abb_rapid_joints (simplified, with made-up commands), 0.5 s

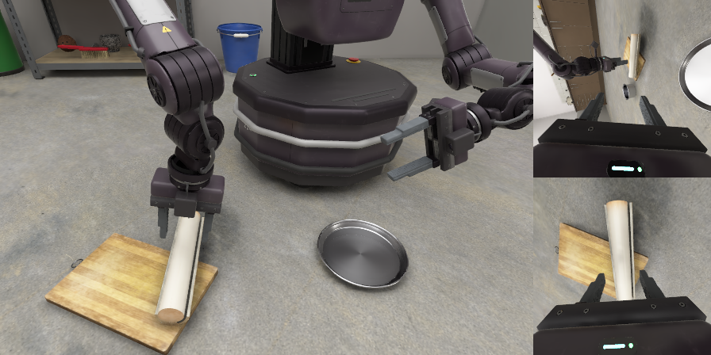R joints 3 93 -36 105 -64 -14 128, 296 -512 121, -8 -18 -98, 41 89 -19, 62. L joints 36 7 -39 77 -74 1 102, 425 -172 259, -23 -91 -35, 22 30 -93, 64. Torso joints 53. Camera 710 -579 524, -71 40 -58, 48 88 2
T_ROB_R: MoveAbsJ [2.7,92.8,-35.6,104.9,-64.2,-14.3,128.0], v10, fine, tool0;
T_ROB_R: g_MoveTo 61.9;
T_ROB_L: MoveAbsJ [35.9,6.7,-39.2,77.2,-73.9,1.4,101.8], v10, fine, tool0;
T_ROB_L: g_MoveTo 64.0;
Set_torso [53.0];

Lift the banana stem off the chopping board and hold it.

T_ROB_R: MoveAbsJ [1.8,86.7,-36.4,99.1,-63.0,-18.4,123.9], v80, fine, tool0;
T_ROB_R: g_MoveTo 52.9;
T_ROB_L: MoveAbsJ [35.9,6.7,-39.3,77.0,-73.8,1.4,101.7], v10, fine, tool0;
